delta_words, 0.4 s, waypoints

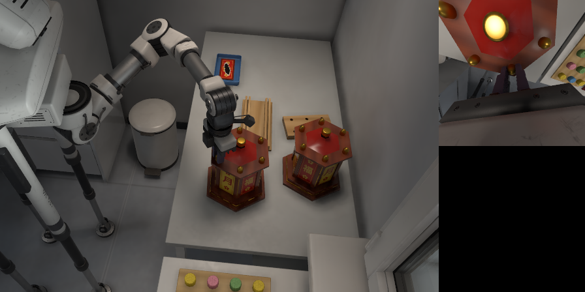R 28 901 687, 0 100 0, 47 -1 -88, 17. Base. Camera 1102, 3 78 63, 100 -3 0

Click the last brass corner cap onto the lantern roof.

R up 5 open 13
